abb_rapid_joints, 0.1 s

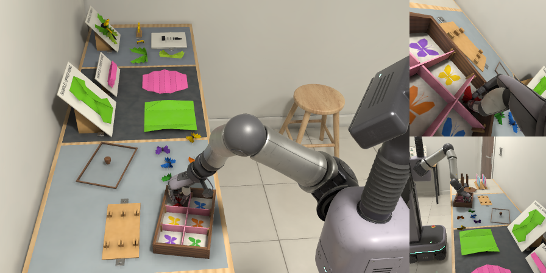R joints 129 -5 -41 122 -55 42 59, 436 -347 22, 0 0 -100, 98 -22 0, 1, tips 13 30 104, 13 50 106, 5 36 60, -8 34 54. Torso joints 672. Base. Camera 471 540 982, -9 -78 -62, -99 10 3
MoveAbsJ [129.3,-5.0,-40.8,121.9,-54.8,42.0,58.7], vmax, fine, tool0;
g_MoveTo 0.6;
Set_thumb [12.7,29.9,104.4];
Set_index [13.1,49.9,105.5];
Set_middle [5.4,36.3,59.9];
Set_ring [-8.3,34.0,53.7];
Set_torso [672.2];
Set_base [0.0,0.0,0.0];

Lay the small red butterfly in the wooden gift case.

g_MoveTo 4.5;
Set_thumb [12.8,28.0,104.3];
Set_index [13.1,52.5,105.4];
Set_middle [5.3,36.3,60.6];
Set_ring [-8.3,33.9,54.3];
Set_base [0.0,-0.2,0.0];
